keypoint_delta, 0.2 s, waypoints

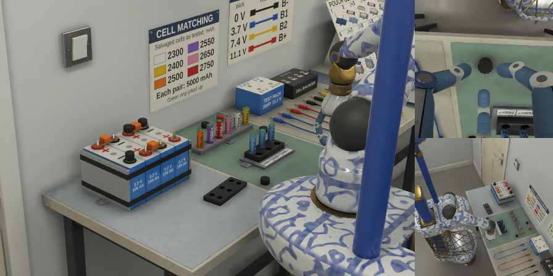R 360 802 1689, 0 100 0, -92 0 -39, 39, tips 0 -27 147, 24 14 146, -24 14 147. Base. Camera 853, 1 43 91, 100 -2 0

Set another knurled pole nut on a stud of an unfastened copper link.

R500514499495499499505499503t500503500i497498500m503498500 B500500500
